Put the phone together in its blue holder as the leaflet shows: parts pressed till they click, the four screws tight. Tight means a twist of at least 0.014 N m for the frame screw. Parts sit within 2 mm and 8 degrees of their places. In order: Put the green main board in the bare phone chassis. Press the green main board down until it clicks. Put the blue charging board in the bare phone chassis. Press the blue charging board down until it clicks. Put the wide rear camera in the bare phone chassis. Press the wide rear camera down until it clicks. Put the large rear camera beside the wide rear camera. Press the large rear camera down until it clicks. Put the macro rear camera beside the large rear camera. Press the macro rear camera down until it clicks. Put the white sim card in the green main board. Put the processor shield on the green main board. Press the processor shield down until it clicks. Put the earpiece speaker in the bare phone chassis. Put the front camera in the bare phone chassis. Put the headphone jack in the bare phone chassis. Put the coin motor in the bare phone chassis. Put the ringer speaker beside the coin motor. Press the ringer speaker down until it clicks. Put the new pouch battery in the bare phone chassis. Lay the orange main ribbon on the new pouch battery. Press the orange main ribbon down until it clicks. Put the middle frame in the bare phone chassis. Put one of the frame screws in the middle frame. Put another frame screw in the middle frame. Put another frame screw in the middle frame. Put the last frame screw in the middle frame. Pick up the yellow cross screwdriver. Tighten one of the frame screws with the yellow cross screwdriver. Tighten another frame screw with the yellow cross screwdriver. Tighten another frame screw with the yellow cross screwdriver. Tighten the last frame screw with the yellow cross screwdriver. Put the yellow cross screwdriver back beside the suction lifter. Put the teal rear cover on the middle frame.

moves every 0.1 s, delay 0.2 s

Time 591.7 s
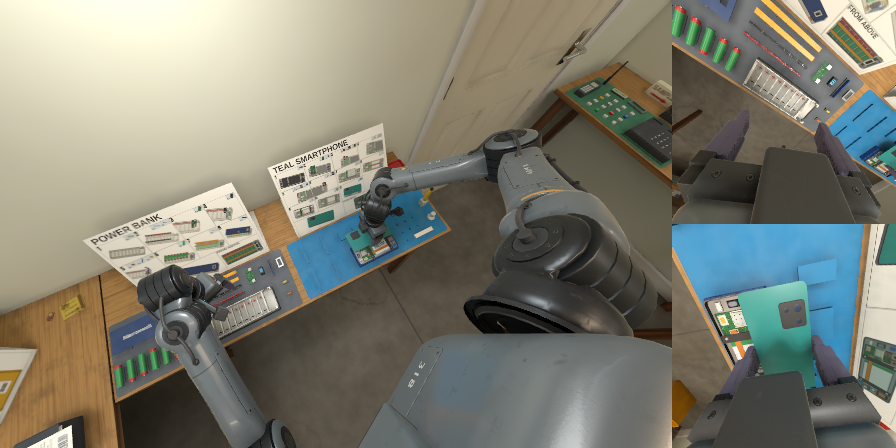C566 R533715330500600500454500589075e594603333 L421672267500600500561500579094e470643196 E448566

R508504483
R504505492
R502505498
hold
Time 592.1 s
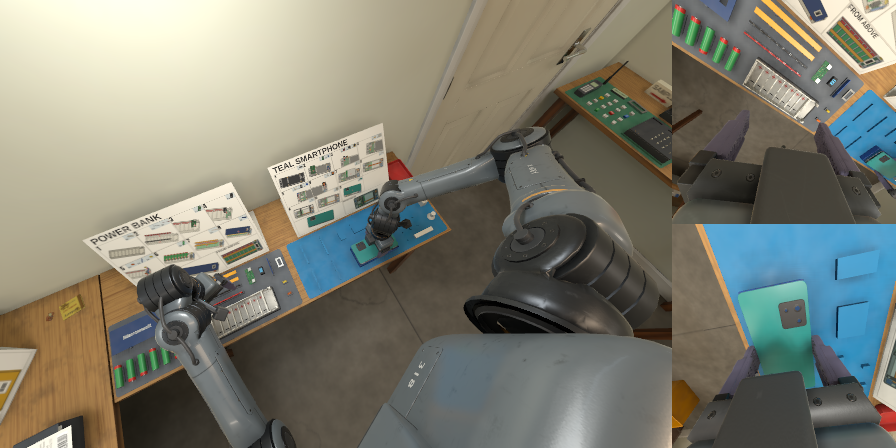C567 R536716322500600500454500589075e596602332 L421671267500600500561500579094e470643196 E448566

R500502500500501500513
hold
R500502500500500500500
hold
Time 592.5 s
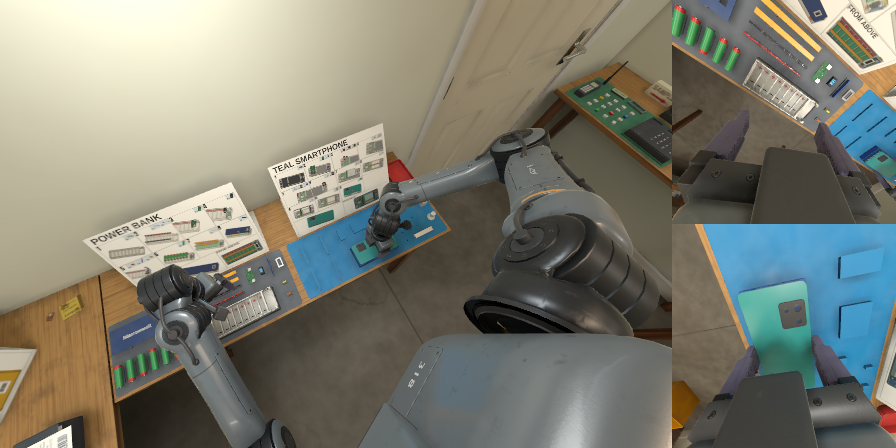C566 R536717322500600500455500589075e596602332 L421671267500600500561500579094e470643196 E448566

hold
hold
hold
hold
